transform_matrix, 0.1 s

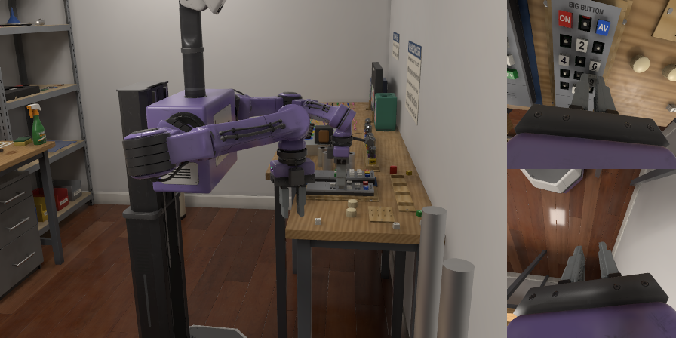R 374 -307 142, 0 0 -100, 92 38 0, 28. L 469 196 57, 0 0 -100, 2 -100 0, 15. Base. Camera 524 -1441 589, -20 94 -29, 98 20 -3
right matrix: -0.381 0.925 -0.001 0.374 0.925 0.381 0.000 -0.307 0.001 -0.001 -1.000 0.142; gripper: 0.028
left matrix: 1.000 0.025 -0.001 0.469 0.025 -1.000 -0.001 0.196 -0.001 0.001 -1.000 0.057; gripper: 0.015
base: 0.000 0.000 0.000

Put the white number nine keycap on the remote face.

left matrix: 1.000 0.025 -0.001 0.469 0.025 -1.000 -0.002 0.196 -0.001 0.002 -1.000 0.053; gripper: 0.000
